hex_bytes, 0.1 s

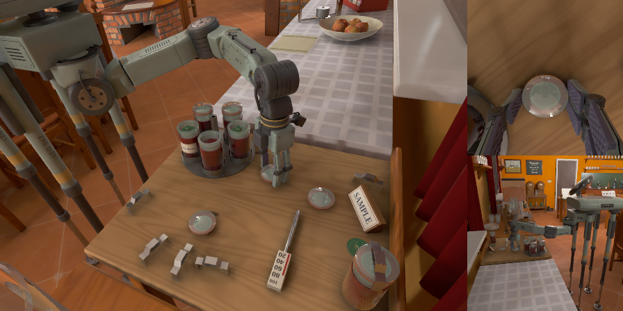R 66 482 488, 0 100 0, 49 0 -87, 58. Base. Camera 504, -5 66 75, 100 7 0

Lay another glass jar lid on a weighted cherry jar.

8008007B28008008008D9800800800
